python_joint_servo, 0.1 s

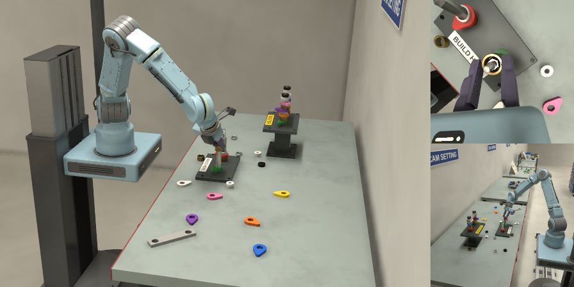R joints 65 36 45 114 6 44 67, 500 -145 119, 29 50 -82, 87 -49 0, 25. Torso joints 511. Base. Camera 790 -1773 783, -17 91 -37, 98 20 2
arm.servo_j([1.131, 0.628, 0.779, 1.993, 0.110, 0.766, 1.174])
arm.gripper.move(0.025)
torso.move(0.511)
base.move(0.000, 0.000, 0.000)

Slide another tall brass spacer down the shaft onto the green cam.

arm.servo_j([1.123, 0.662, 0.769, 2.006, 0.112, 0.717, 1.177])
arm.gripper.move(0.015)
